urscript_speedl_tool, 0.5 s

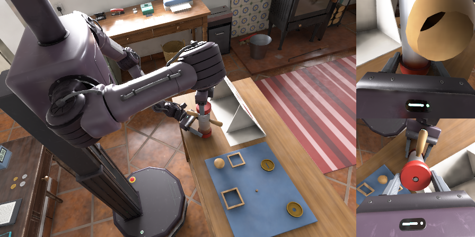R 26 713 648, 0 100 0, 25 0 97, 69. L 22 892 650, 81 24 -54, -56 0 -83, 70. Base. Camera 1703, -10 77 63, 99 13 0

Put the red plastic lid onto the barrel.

speedl(in_tool([-0.001, 0.000, 0.040, 0.00, 0.00, 0.00]), a=5) # right
rq_move(117) # right
speedl(in_tool([0.000, 0.000, 0.000, 0.00, 0.00, 0.00]), a=5) # left
rq_move(116) # left
set_base([0.000, 0.000, 0.000])
